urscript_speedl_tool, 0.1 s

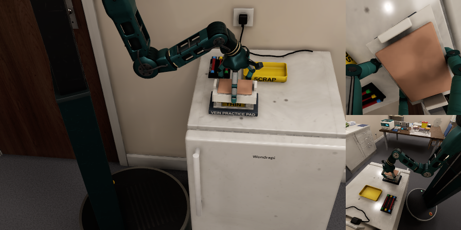R 161 908 1190, 0 100 0, -94 0 -35, 103, tips 0 -47 153, 72 42 151, -42 24 153. Base. Camera 987, -5 66 75, 100 7 0

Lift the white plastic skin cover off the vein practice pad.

speedl(in_tool([0.089, -0.117, -0.086, 0.00, 0.00, 0.00]), a=5)
rq_move(97)
set_thumb([0.005, -0.072, -0.002])
set_index([0.101, 0.061, -0.005])
set_middle([-0.094, 0.062, 0.012])
set_base([0.000, 0.000, 0.00])
